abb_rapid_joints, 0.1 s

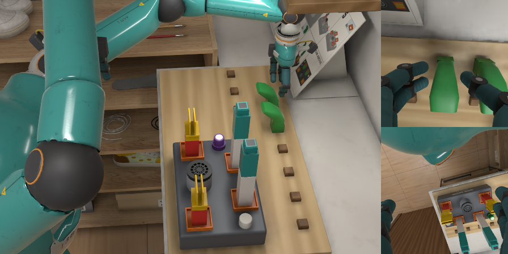R joints 154 37 -59 94 140 -106 18, 216 44 400, 0 0 -100, 0 100 0, 126, tips 0 -75 146, 12 74 147, -12 74 147. L joints 105 78 -85 59 -77 89 -74, 576 490 100, 0 0 -100, 22 -98 0, 41, tips 0 30 145, 12 -29 146, -12 -29 147. Torso joints 429. Base. Camera 495 -622 1030, -10 70 -71, 99 14 0
T_ROB_R: MoveAbsJ [153.9,37.1,-58.8,94.4,139.6,-106.0,17.5], vmax, fine, tool0;
T_ROB_R: g_MoveTo 126.1;
T_ROB_R: Set_thumb [0.0,-74.9,145.6];
T_ROB_R: Set_index [11.5,73.6,146.7];
T_ROB_R: Set_middle [-11.5,73.6,146.7];
T_ROB_L: MoveAbsJ [104.7,78.2,-85.0,58.8,-76.5,88.7,-74.3], vmax, fine, tool0;
T_ROB_L: g_MoveTo 41.2;
T_ROB_L: Set_thumb [0.0,29.5,145.0];
T_ROB_L: Set_index [11.5,-28.7,146.3];
T_ROB_L: Set_middle [-11.5,-28.9,146.7];
Set_torso [429.3];
Set_base [0.0,0.0,0.0];

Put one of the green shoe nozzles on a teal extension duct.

T_ROB_L: MoveAbsJ [102.0,78.8,-85.0,61.1,-76.4,85.7,-73.0], vmax, fine, tool0;
T_ROB_L: g_MoveTo 41.0;
T_ROB_L: Set_thumb [0.0,29.9,144.9];
T_ROB_L: Set_index [11.5,-28.9,146.2];
T_ROB_L: Set_middle [-11.5,-28.3,146.6];
